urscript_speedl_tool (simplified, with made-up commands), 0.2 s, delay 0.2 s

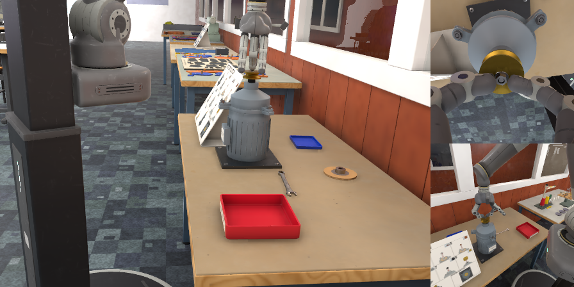R 128 174 1355, 0 100 1, -12 1 -99, 13, tips 0 -19 158, 30 124 157, 0 17 161, -30 124 157. Base. Camera 488, 1 31 95, 100 -4 0

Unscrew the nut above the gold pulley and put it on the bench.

speedl(in_tool([-0.001, 0.001, -0.002, -0.02, 0.04, 1.52]), a=5)
rq_move(232)
set_thumb([0.000, 0.000, 0.000])
set_index([0.000, 0.000, 0.000])
set_middle([0.000, 0.000, 0.000])
set_ring([0.000, 0.000, 0.000])
set_base([0.000, 0.000, 0.00])
